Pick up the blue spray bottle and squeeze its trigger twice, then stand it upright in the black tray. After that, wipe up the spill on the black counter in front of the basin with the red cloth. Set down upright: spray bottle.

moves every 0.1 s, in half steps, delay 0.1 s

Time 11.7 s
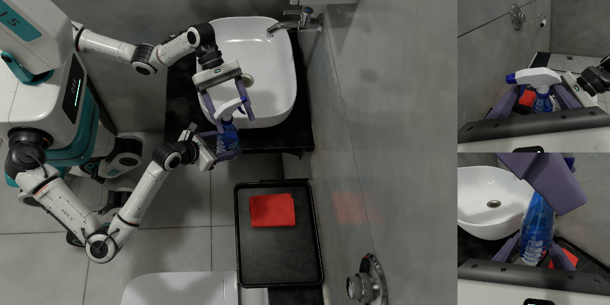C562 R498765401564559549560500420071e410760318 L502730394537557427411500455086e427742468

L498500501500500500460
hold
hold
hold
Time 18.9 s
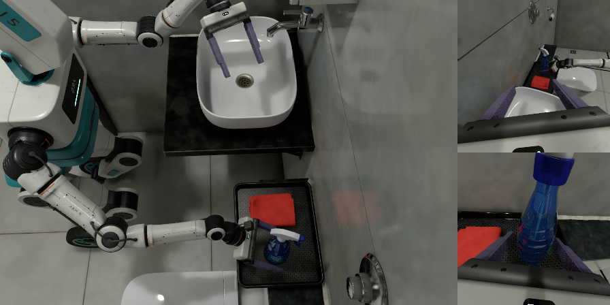C562 R539820328580559487485500401110e411771329 L507718436538562431412500452100e430731487

R482496502
R467490504
R444484509
R425480512
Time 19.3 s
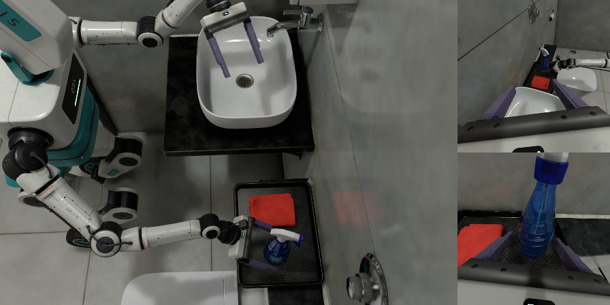C562 R532818329580559487485499401112e404773323 L507718436538562431412500452100e430731487

R415474519501498502500
R417474534501496502487
R446480563500490504500
R477488591502486506475
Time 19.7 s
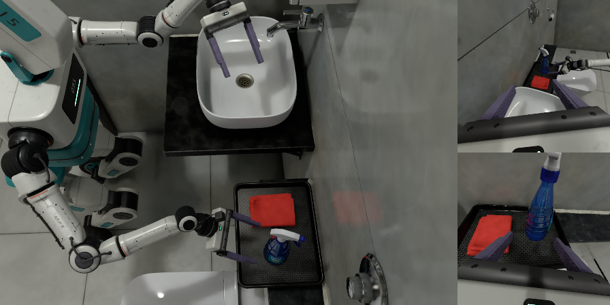C562 R515813337580560490488500401112e393775314 L507718436538562431412500452100e430731487

R499492605501484509500
R508496609501482509470 L500500500
R529502598502484506500
R549514580502486506496
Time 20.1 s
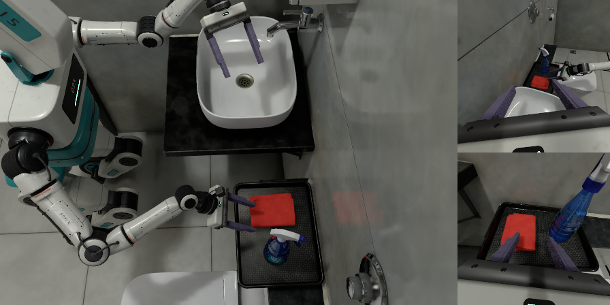C562 R517812357577564499499500400076e398776320 L507718436538562431412500452100e430731487

R566524551
R572526523501496502500
R559524507500498500500
R543516501
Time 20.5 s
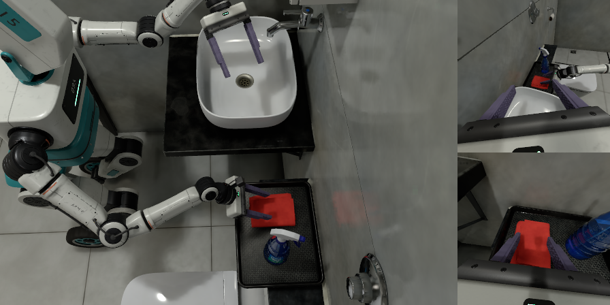C562 R532817367575566504505500400072e412774335 L507718436538562431412500452100e430731487

R522508498
R506504498500500500497
hold
hold
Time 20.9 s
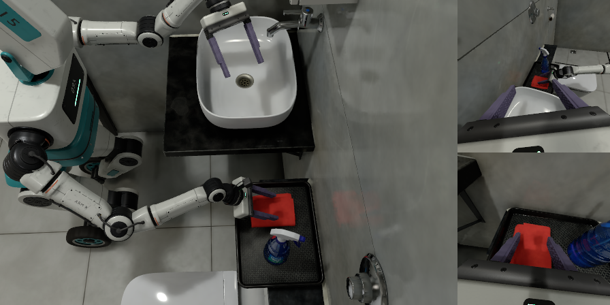C562 R535818367575566504505500400072e414774337 L507718436538562431412500452100e430731487

hold
hold
hold
hold
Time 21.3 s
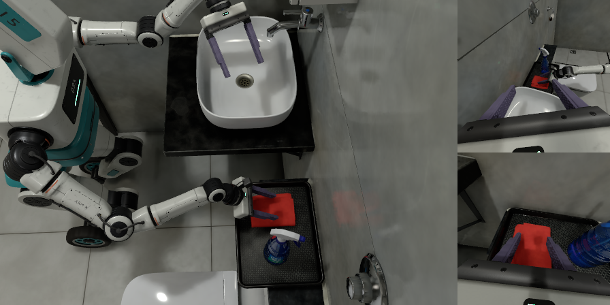C562 R535818367575566504505500400069e414774337 L507718436538562431412500452100e430731487

hold
R501502497
hold
hold
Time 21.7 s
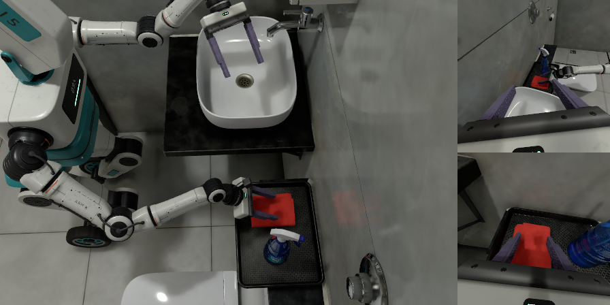C562 R535819366575566504505500400069e414774337 L507718436538562431412500452100e430731487

hold
R503514501
R504528500
R504534500500502500500
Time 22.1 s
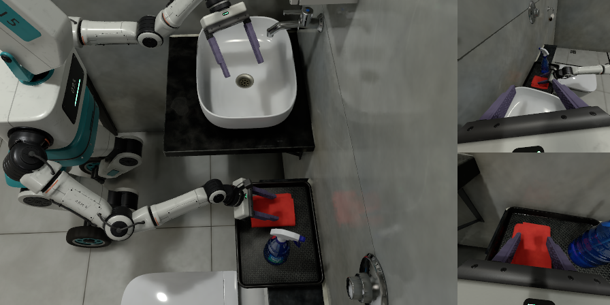C562 R536822366575566504505500400069e414774338 L507718436538562431412500452100e430731487

R505530497
R503518498
hold
hold
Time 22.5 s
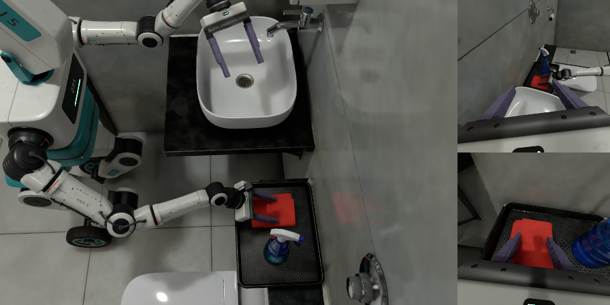C562 R536825366575566503504500400069e414775340 L507718436538562431412500452100e430731487

R500504500
hold
R500506500
hold
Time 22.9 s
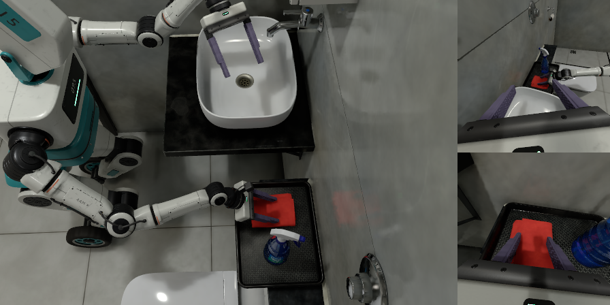C562 R536826366576565503504500400069e414775340 L507718436538562431412500452100e430731487

hold
R499506498
R499506498500500500490
R500506500500500500490
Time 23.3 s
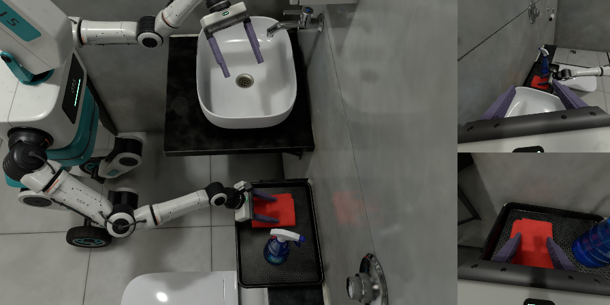C562 R536826366576565503504500400069e414775340 L507718436538562431412500452100e430731487

R500508500500500500490
hold
hold
R499508498499500503490
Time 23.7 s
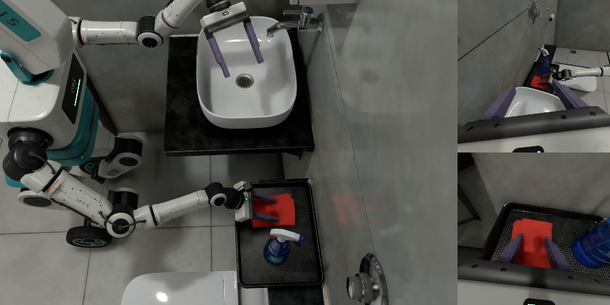C562 R536826366576565503504500400060e414775340 L507718436538562431412500452100e430731487

R499508498499500503490
R497508499499500503490
hold
R499508498500500500490
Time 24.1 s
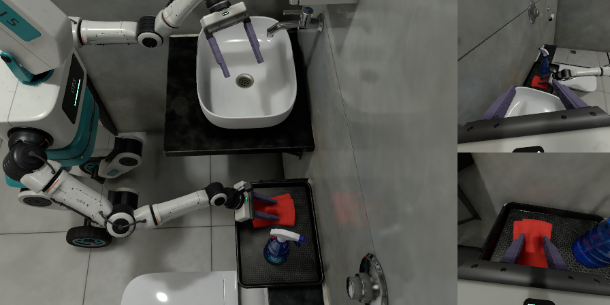C562 R536826366576565503504500400050e414775340 L507718436538562431412500452100e430731487

R499508498500500500490
R499510498499500503490
R497510499499500503490
R497508499499500503490
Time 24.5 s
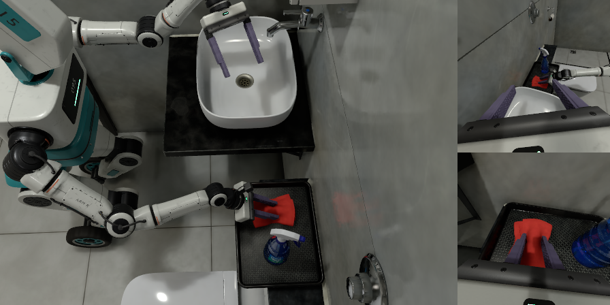C562 R536826366576565503504500400040e414775340 L507718436538562431412500452100e430731487

hold
hold
R497510499501502502490
R500510500501502502490
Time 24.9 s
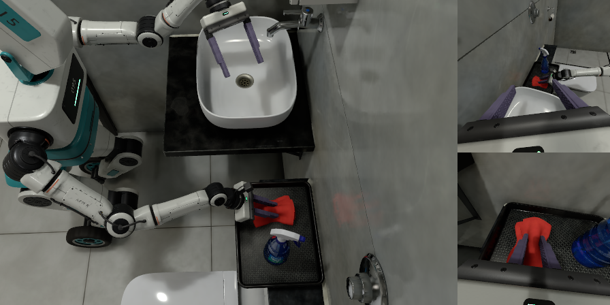C562 R536826366576565503504500400024e414775340 L507718436538562431412500452100e430731487

R500510500499500503490
R497510499499500503490
R497510499499500503490
R497510499499500503490
